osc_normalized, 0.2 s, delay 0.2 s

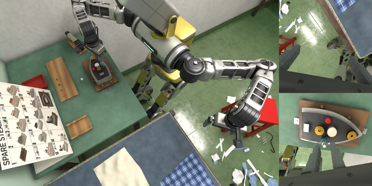R 314 -188 153, 0 0 -100, 25 -97 0, 23. L 90 479 146, 0 0 -100, 57 -82 0, 110. Base. Camera 463 395 863, -25 -35 -90, -79 61 -1

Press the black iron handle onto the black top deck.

[0.233, -0.176, 0.016, 0.003, 0.000, -0.400, 0.59, 0.000, 0.000, 0.000, 0.000, 0.000, 0.000, -1.00, 0.000, 0.000, 0.000]
